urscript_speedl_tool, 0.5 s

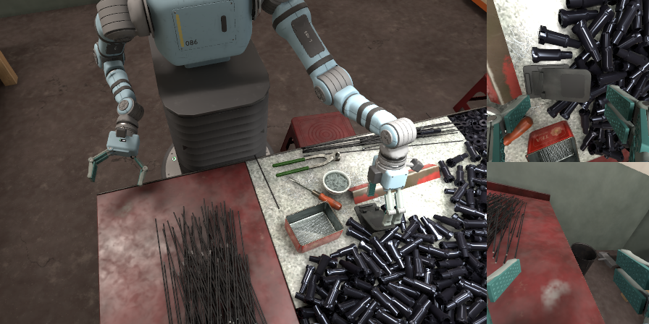R -378 839 568, -8 29 -95, -97 -24 1, 120. L 346 850 489, 3 96 -28, 19 -28 -94, 101. Camera 945, -2 80 60, 100 2 0

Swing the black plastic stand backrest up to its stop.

speedl(in_tool([0.000, 0.000, 0.000, 0.00, 0.00, 0.00]), a=5) # right
rq_move(0) # right
speedl(in_tool([0.033, -0.009, 0.086, 0.01, 0.12, 0.00]), a=5) # left
rq_move(40) # left
